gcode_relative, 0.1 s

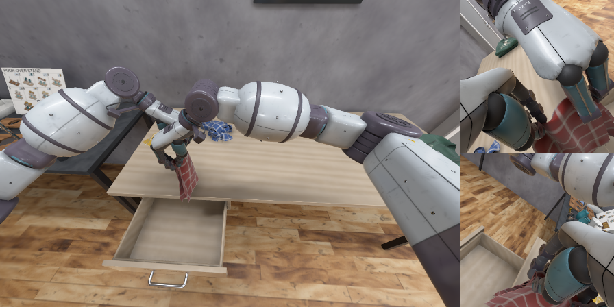R 525 208 1049, 0 3 -100, -5 100 3, 0, tips 17 52 151, 33 65 154, 6 69 154. L 624 217 1050, 0 -3 -100, -4 100 -3, 0, tips 23 -52 151, 33 -69 155, 6 -65 152. Base. Head 3 46. Camera 194 4 1449, 70 4 -72, 5 -100 0

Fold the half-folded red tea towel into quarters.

T1 G91 G1 X-11.6 Y9.8 Z0.0
T2 G91 G1 X-10.9 Y10.2 Z-0.7
